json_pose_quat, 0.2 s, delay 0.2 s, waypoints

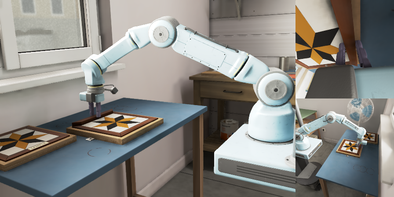R 700 170 827, 1 1 -100, 100 -1 1, 24. Camera -136 1040 1146, 54 -81 -22, -84 -55 -4
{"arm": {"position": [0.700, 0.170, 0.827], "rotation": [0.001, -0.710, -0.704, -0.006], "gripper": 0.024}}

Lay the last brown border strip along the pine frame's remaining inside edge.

{"arm": {"position": [0.699, 0.170, 0.826], "rotation": [0.005, -0.710, -0.704, -0.012], "gripper": 0.018}}
